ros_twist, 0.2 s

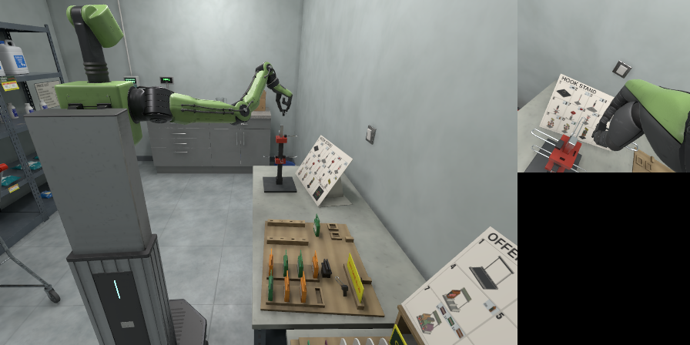R 479 -693 1316, 12 -3 -99, -7 -100 2, 4, tips 15 33 124, 15 61 125, 6 44 63, -10 42 56. Base. Camera -879 -432 1579, 91 -9 -42, -9 -100 1

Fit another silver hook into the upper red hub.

twist: {linear: {x: -0.002, y: 0.002, z: -0.084}, angular: {x: 0.00, y: -0.03, z: 0.01}}
gripper: {position: 0.000}
thumb: {thumb_x: 0.000, thumb_y: 0.000, thumb_z: 0.000}
index: {index_x: 0.000, index_y: 0.000, index_z: 0.000}
middle: {middle_x: 0.000, middle_y: 0.000, middle_z: 0.000}
ring: {ring_x: 0.000, ring_y: 0.000, ring_z: 0.000}
cmd_vel: {linear: {x: 0.000, y: 0.000}, angular: {z: 0.00}}
